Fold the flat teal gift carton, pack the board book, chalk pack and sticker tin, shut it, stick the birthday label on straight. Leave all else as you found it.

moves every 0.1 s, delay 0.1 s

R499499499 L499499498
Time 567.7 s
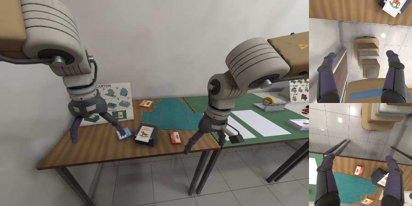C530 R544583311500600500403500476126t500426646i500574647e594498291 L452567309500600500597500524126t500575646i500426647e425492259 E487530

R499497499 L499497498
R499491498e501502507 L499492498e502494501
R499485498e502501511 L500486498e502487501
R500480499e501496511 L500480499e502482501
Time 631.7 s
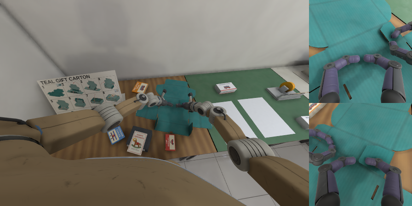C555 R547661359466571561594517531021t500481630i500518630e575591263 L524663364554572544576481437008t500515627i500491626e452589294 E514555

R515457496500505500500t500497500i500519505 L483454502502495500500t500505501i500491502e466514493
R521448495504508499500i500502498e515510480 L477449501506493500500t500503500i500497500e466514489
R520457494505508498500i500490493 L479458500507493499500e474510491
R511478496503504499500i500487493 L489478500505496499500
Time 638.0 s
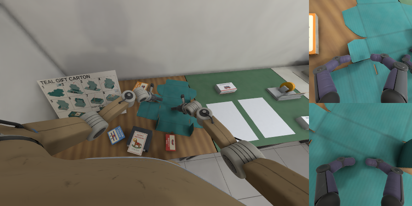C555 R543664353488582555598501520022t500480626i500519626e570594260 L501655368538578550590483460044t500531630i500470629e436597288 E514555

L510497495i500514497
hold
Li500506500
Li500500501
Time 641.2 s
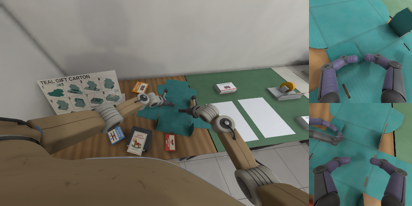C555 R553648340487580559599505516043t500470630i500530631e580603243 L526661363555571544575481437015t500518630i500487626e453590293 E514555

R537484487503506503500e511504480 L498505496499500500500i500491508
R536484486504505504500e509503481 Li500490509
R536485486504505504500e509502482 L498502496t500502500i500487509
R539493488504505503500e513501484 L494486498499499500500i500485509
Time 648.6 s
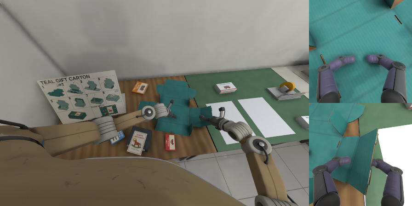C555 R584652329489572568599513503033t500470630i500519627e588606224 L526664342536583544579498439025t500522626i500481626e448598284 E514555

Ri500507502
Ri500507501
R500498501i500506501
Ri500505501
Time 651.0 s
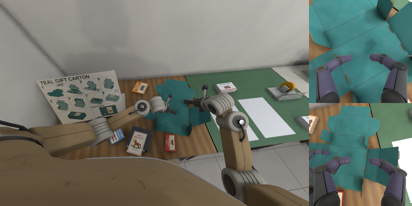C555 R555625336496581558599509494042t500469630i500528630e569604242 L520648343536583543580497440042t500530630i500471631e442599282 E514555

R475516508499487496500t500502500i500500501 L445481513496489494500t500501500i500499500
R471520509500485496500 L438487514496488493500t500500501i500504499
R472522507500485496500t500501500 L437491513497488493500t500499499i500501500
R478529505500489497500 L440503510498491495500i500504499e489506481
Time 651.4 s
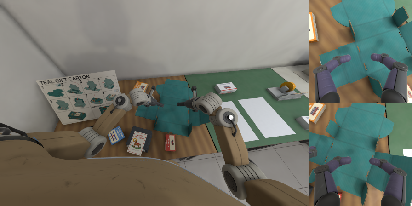C555 R545632339490582556599503513040t500471630i500528631e570602246 L498640348538581544587485453044t500531631i500471630e435604273 E514555

R487537503500493499500 L445518506498494498500i500498501e480503489
R494545501 L448530504
R499546499e510498502 L457535502500499500500
R501543498 L471535500i500499500
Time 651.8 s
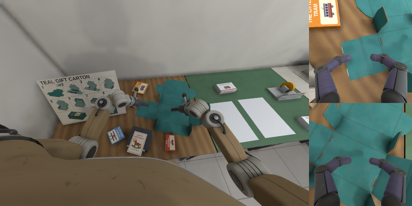C555 R539650341487583554598501522040t500471630i500528631e575601248 L475650351537581545590481460043t500530630i500471631e428606266 E514555

R501536499501500500500 L487530499
R501528499 L496522499
R501519499 L499513498
R501510498 L501506498
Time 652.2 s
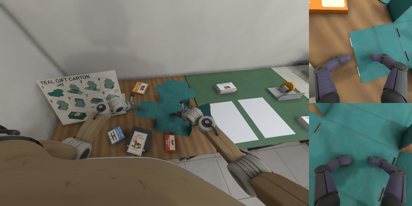C555 R540663342487583555598501522039t500471630i500527630e575600249 L470662351538581545589481460044t500530630i500470631e422606265 E514555

R501509497499500500500i500501502
hold
Rt500499502i500501503 Li500499501
R501508496
Ri500501504 L506500498i500498502
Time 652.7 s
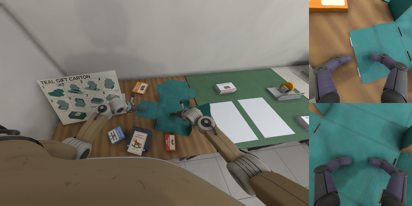C555 R540664342487582555598501522040t500472629i500528628e575600250 L470663352537581546590482460043t500530630i500471629e422606265 E514555

Rt500499503 L511500498
Ri500501505 L514500497i500498502
L513500497
Rt500498503 L509500497i500499502
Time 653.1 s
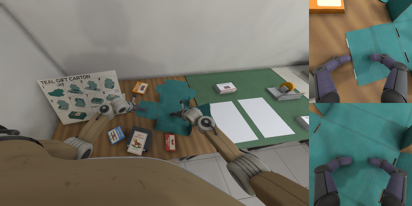C555 R540664342487582555598501522040t500472629i500528629e575600250 L473663352537581546590482460044t500530630i500470630e424607265 E514555

Rt500498503i500502505 L506500498500501499500
Li500502502
Ri500502505 Li500503502
Li500504502
Rt500497503 L505501499i500505502
Ri500503505 Li500506501
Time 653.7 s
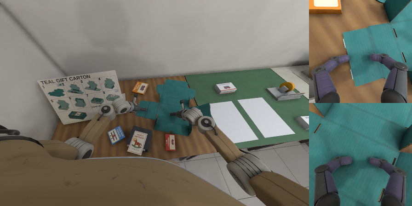C555 R540663342487582555598501522039t500472630i500528630e575600251 L474662351536581546590482460048t500530630i500466631e425607265 E514555

L506500498
Li500507501
L506499499i500508501
L506498499i500509500
Rt500496503 L506496499i500510500
Ri500504506 L506496499i500511499
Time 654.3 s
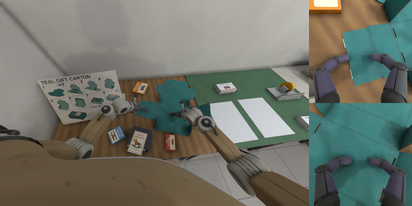C555 R540663342487582555598501522039t500472630i500528630e575600250 L474662351536581546590482460049t500530630i500465632e425607265 E514555

L505495500i500512498
L505494500i500513497
Li500514496
Ri500505505 L506497499
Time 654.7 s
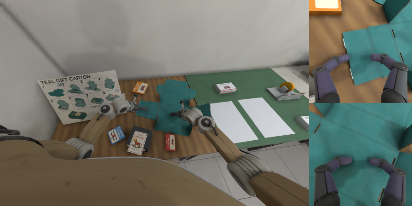C555 R540663342487582555598501521039t500472630i500527630e575600250 L474661351537581546590482460048t500530630i500466633e425607265 E514555

Rt500496502 Li500514495
Li500515495
Ri500506505
Rt500495502 L506496498i500515495
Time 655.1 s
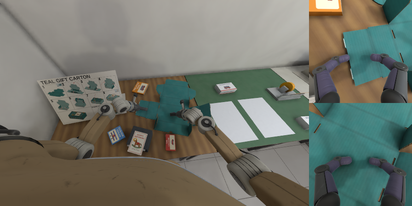C555 R540663342488582555598500521039t500472630i500527630e576600250 L474661351537581546590482460047t500530630i500467632e425607265 E514555

L506494498i500516494
L507493498
Ri500507506 L507492498i500516494
L508492498i500516494
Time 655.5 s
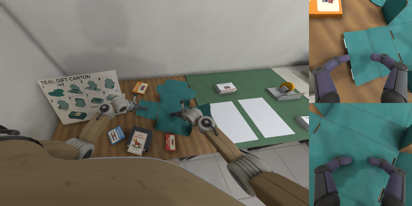C555 R540663342488582555598500521039t500471630i500527630e576600250 L474659351537581546590482460046t500530630i500468631e425607265 E514555

L508492497i500516494
Ri500508506 L509492497
L510492496i500516495
Rt500495503 L512492496
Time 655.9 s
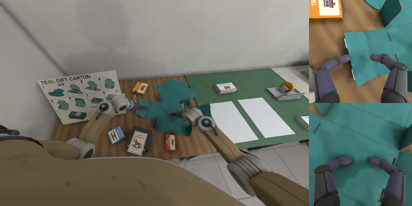C555 R540663342488582555598500521040t500471630i500527630e576600250 L475656351537581546590482460045t500530630i500469630e426607265 E514555

L513493496i500516495
Ri500508506 L514493496e503500502
L515494495
Ri500508506 L513497496i500517496
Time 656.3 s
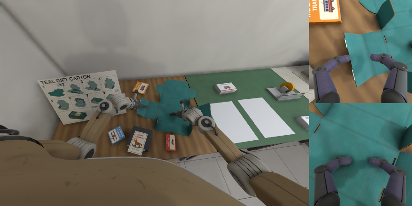C555 R540663342488582555598500521040t500471630i500528630e576600250 L477652351536581546590483460045t500530630i500469629e427607266 E514555

L510500496i500516497
Ri500509506 Li500507499
Rt500496503 Li500501501
Li500498502
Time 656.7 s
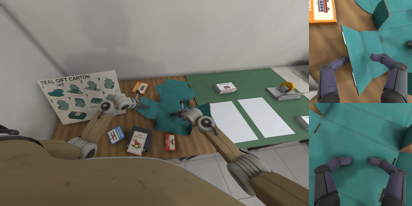C555 R540663342487582555598501522040t500471630i500528630e575600250 L479652350537581546589482459031t500530630i500483627e427607265 E514555

Li500495502
Li500494502
Li500493502
Li500493502
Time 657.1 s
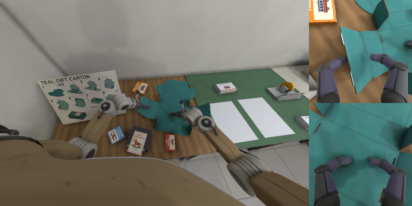C555 R540663342487582555598501522040t500471630i500528630e575600250 L479652350538581546589481459037t500530630i500477629e427607265 E514555

Ri500510507 Li500494501
L502497499i500495501
L509489497501500500500
L516479495503500500500i500498500
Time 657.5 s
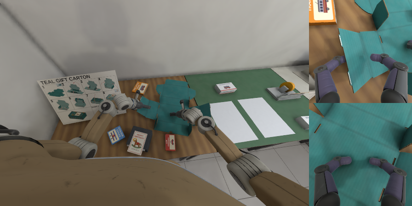C555 R540663342487582555598501522040t500471630i500528630e575600250 L480652350538581546589481459045t500530630i500469631e428607265 E514555

L522473494504500500500
L526472494505500500500i500501499
L530474494506500500500
L532477493507500500500i500503499
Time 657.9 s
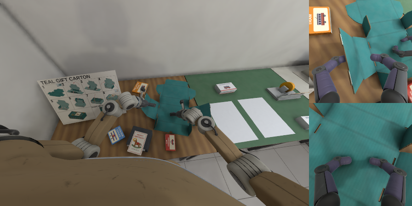C555 R540663342487582555598500522040t500471630i500528630e575600250 L490641348538578551589484458047t500530630i500467631e430607265 E514555

L534481492507500500500i500503499e488494522
L536486492507500500500i500504499
L537492492506500499500
Ri500511507 L536496491505500499500
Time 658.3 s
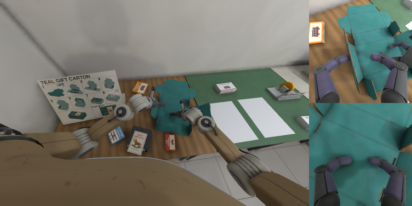C555 R540663342487582555598500522040t500471630i500528630e575600250 L505633345537572558590489457045t500530630i500469630e427605273 E514555

L525494493504500500500i500503500
L510490497503500500500
L491482501
L478478507i500502500
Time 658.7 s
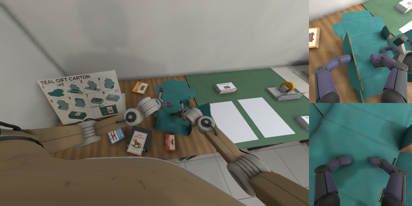C555 R539663342487582555598501522040t500471630i500528630e575600250 L513630343537569562590490457043t500530630i500471630e430601282 E514555

L482491520500498501500i500502500
L493510534501495502500t500499500i500502500e509496508
Rt500496502i500511506 L501523544501493503500i500500501e517491518
L505529547501493503500t500498500e523489520
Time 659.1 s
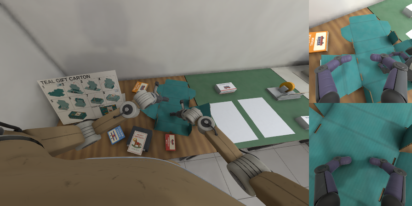C555 R540663342487582555598500522041t500471631i500528631e575600250 L507630354533569564592492461041t500530630i500473630e430602281 E514555

L506530547501493502500i500499500e529486520
L506528544501493502500e532484520
L503517527e522488513
L501506509
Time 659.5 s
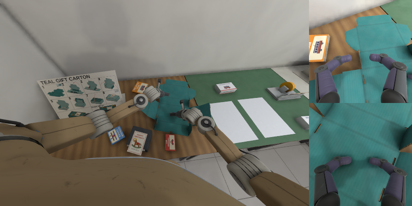C555 R539663342487582555598500522041t500471630i500528630e575600250 L509642373524570567595496470040t500529630i500472631e442596289 E514555

L499499501501500500500
Rt500497502
L500502499
R500510497 L501514499t500497499i500505498
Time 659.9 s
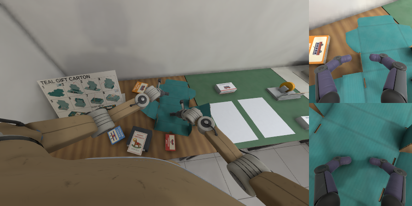C555 R540663342487582555598500522041t500471630i500528630e575600250 L509643374524569568595496470040t500528630i500472631e444595290 E514555

R498510497 L501526500t500495500i500505500
Ri500511506 L501524500
L500516499t500497501i500504501
L500508499t500498500i500504500
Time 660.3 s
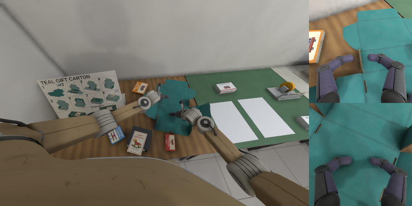C555 R539663342488582555598500521042t500471630i500530630e574600250 L509652374524570568595496470031t500524630i500476630e447594290 E514555

R500511498 L500504499t500498500i500504500
Rt500497501 Lt500497500
Ri500509507 Lt500500499
Rt500501500i500500502 Lt500496498i500508497
Rt500503499i500495499 Lt500496500i500504500
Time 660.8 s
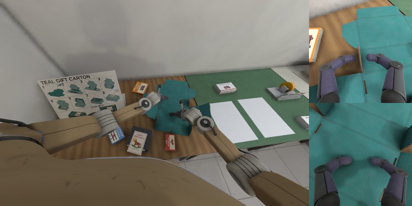C555 R539663342488582555598500521043t500471630i500530630e574600251 L509654374524569568595496470024t500521630i500480630e448594290 E514555

Rt500506499i500491498 L501499500
R500509497t500507499i500489498 Lt500501501i500500501
Rt500507499i500488498 L500498499t500496498i500508496
Rt500504501i500494500 Lt500499500i500500501
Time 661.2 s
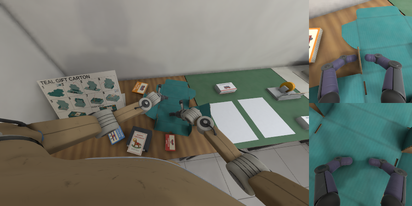C555 R538664342487582555598501522033t500474627i500524627e574600250 L510654374524570568595496470017t500518630i500484630e449594289 E514555

Rt500501502i500500502 Lt500497499i500504499
Rt500498503i500504503 Lt500501501i500496502
Rt500497503i500506503 Lt500500501i500501500
Ri500507503 L501499499t500496499i500506498
Rt500497503 Lt500498500i500502500
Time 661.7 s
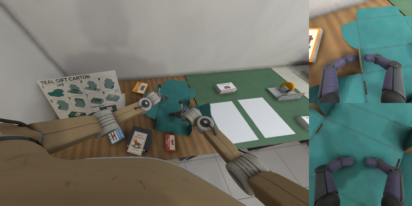C555 R538664342486582555598502522025t500476627i500518626e574600250 L509654374524570568595496470013t500516629i500487630e448594289 E514555

Rt500496503i500508504 Lt500494498i500508497
Lt500499500i500501500
Lt500495498i500508497
Ri500508504 Lt500491496i500513493
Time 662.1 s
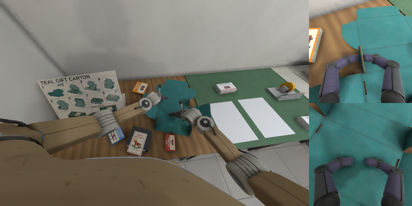C555 R538664342486582555598502522027t500476627i500519626e574600250 L510654374524570568595496470002t500511628i500493628e449594289 E514555

Lt500492496i500512493
Lt500490495i500514492
Lt500488493i500518488
Lt500488492i500518487
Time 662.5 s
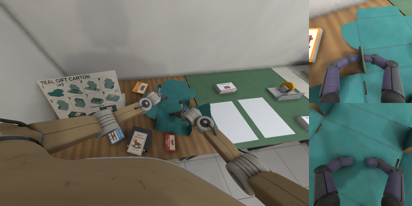C555 R538664342486582555598502522028t500475627i500520626e574600250 L510654374524570568595496470000t500509628i500494628e449594289 E514555

L501499499t500487492i500520486
L501499499500500500500
hold
hold
Rt500496503 L499496493499499500500
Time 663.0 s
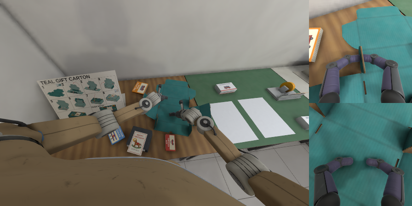C555 R538664342486582555598502522028t500475627i500520626e574600250 L510654374523570568596496471000t500509629i500493629e449594289 E514555

L498493487498499501500
L498493483498499502500
L498495481498498502500
L497496481498498501500e492505496
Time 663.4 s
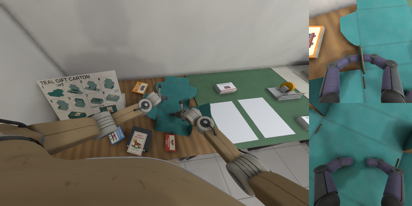C555 R538664342487583555598501522029t500475626i500520626e574600250 L509652370521571567596497473000t500509630i500493629e447596287 E514555

L497497481498498501500
L498499481497499501500
L498501480497499502500t500487489i500521484
L497504479497499502500
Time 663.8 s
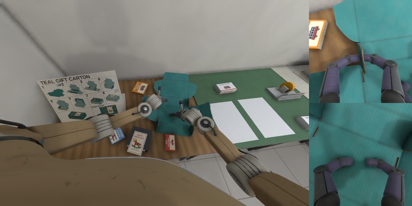C555 R539664341487583555598501522030t500474626i500521626e574600250 L507651364518573566597497476000t500509631i500493629e444598285 E514555

L497507480497498502500
L497510481497498502500i500520487
L497512482497499502500
L497515483497499502500
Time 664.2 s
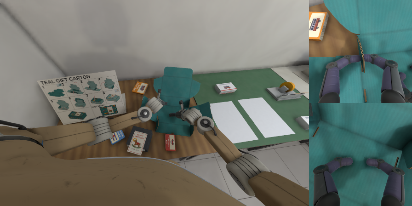C555 R539664342487583555598501522030t500474626i500521626e574600250 L506652358515575564598498479000t500510630i500494628e443599283 E514555

L497515486497499502500
L498512491t500486489i500518490
Lt500489492i500514493
L500503500t500496497i500506498
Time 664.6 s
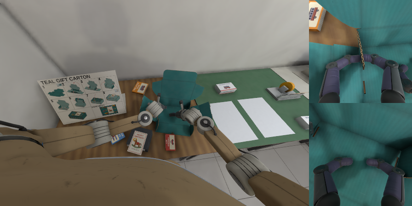C555 R539664342486583555598501522030t500474626i500521626e574600251 L505656353513577562598499481000t500510630i500494627e442601281 E514555

L499500501t500501500i500500501
L499497502t500503500i500497500
L498495500t500501500i500499500
L496488490501504499500t500502500i500498500
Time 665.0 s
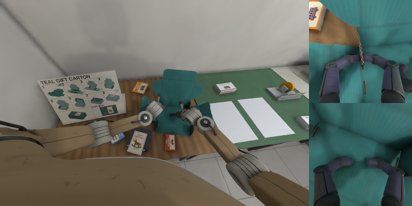C555 R538664342486583555598501522030t500474626i500521626e574600250 L505656353513578562598499481002t500511630i500493627e442601281 E514555

L493482478501507498500t500505500i500494501e470506496
L491478467501510496500t500515501i500482502e461506493
L491477458500511496500t500504500i500492503
L495483452499509498500t500510500i500486502
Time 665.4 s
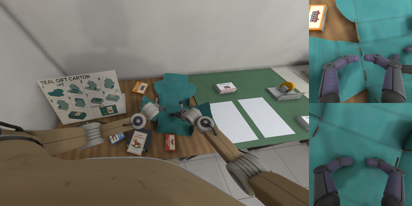C555 R538664342486583555598501522030t500474626i500521626e574600250 L503649344521576561596497472015t500518630i500487628e431602279 E514555

L501492449497505500500t500502499i500495501
L504496446496503501500t500507501i500492500
L504498450496502502500t500504501
L501500470497501502500t500503500i500497500
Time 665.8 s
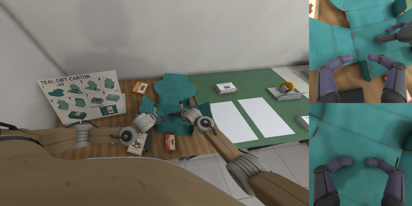C555 R539664342486583555598501522030t500474626i500521626e574600250 L503644323528578556593494463034t500526630i500476630e424600283 E514555

L500500489
hold
hold
hold
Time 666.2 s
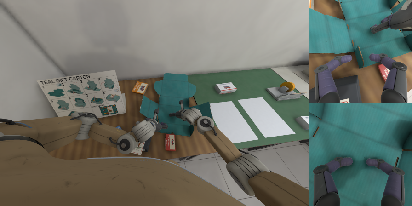C555 R539664342486583555598501522030t500474626i500521626e574600250 L503644315527580554592494462039t500528630i500473630e426597289 E514555

hold
hold
L501499500
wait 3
L502509492500497500500t500496499i500501500
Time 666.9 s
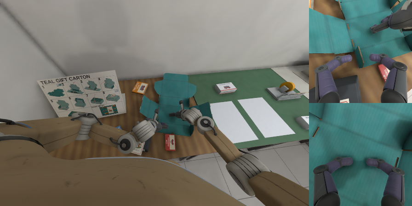C555 R539664342486583555598501522030t500474626i500521626e574600250 L504644315527580554592494462039t500528630i500473630e426597288 E514555

L504518486500494500500t500494498i500506498e517496507
L501518490500495500500t500495500i500504500
L497512497t500497501i500504501
L495507499i500503501
